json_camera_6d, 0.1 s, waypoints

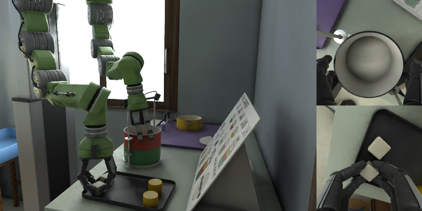R -171 229 699, 0 98 19, 99 -2 11, 10, tips 18 -13 146, 18 13 146, -18 13 146, -18 -13 146. L -62 100 915, 13 97 21, 24 18 -96, 126, tips 18 84 140, 18 -85 140, -18 -85 140, -18 84 140. Base. Camera 384, 1 -98 -19
{"right": {"position": [-0.171, 0.229, 0.699], "rotation": [-0.114, -0.187, 0.976, 0.993, -0.017, 0.113], "gripper": 0.010, "thumb": [0.018, -0.013, 0.146], "index": [0.018, 0.013, 0.146], "middle": [-0.018, 0.013, 0.146], "ring": [-0.018, -0.013, 0.146]}, "left": {"position": [-0.062, 0.100, 0.915], "rotation": [0.962, -0.179, 0.206, 0.238, 0.177, -0.955], "gripper": 0.126, "thumb": [0.018, 0.084, 0.140], "index": [0.018, -0.085, 0.140], "middle": [-0.018, -0.085, 0.140], "ring": [-0.018, 0.084, 0.140]}, "base": [0.000, 0.000, 0.000]}

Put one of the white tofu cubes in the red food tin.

{"right": {"position": [-0.171, 0.199, 0.694], "rotation": [-0.117, -0.186, 0.975, 0.993, -0.017, 0.116], "gripper": 0.000, "thumb": [0.018, -0.010, 0.146], "index": [0.018, 0.009, 0.144], "middle": [-0.018, 0.009, 0.144], "ring": [-0.018, -0.008, 0.144]}, "left": {"position": [-0.062, 0.070, 0.909], "rotation": [0.962, -0.179, 0.206, 0.238, 0.177, -0.955], "gripper": 0.126, "thumb": [0.018, 0.084, 0.140], "index": [0.018, -0.084, 0.141], "middle": [-0.018, -0.084, 0.141], "ring": [-0.018, 0.085, 0.140]}, "base": [0.000, 0.000, 0.000]}
